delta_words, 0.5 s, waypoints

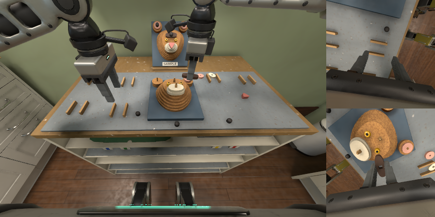R 97 217 340, 1 100 0, 25 0 97, 20. L -158 228 265, 0 100 1, -1 1 -100, 58. Base. Head 0 50. Camera 352, 0 77 64, 100 0 0

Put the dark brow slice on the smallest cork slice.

R left 52 down 10 away 23 ccw 15 close 20 L left 2 down 4 near 1 tipaway 0 B500500500
